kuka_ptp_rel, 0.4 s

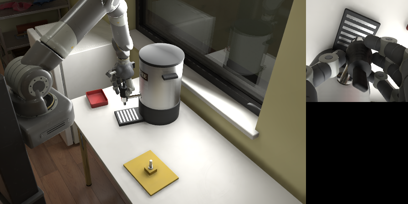R joints 3 54 22 99 -44 38 -50, 600 136 194, 1 0 -100, 17 99 1, 39, tips 0 -29 175, 30 19 176, 0 33 178, -30 19 176. Torso joints 930. Camera -319 -866 1163, 60 52 -61, 67 -74 3

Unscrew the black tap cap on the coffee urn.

PTP_REL {A1 5.32, A2 2.57, A3 7.37, A4 -1.04, A5 -10.24, A6 4.93, A7 -39.54}
GRIP(23.8)
SET_thumb({thumb_x 0.0, thumb_y 1.7, thumb_z -0.8})
SET_middle({middle_x 0.0, middle_y -1.3, middle_z -0.9})
SET_ring({ring_x 0.0, ring_y 0.2, ring_z -0.1})
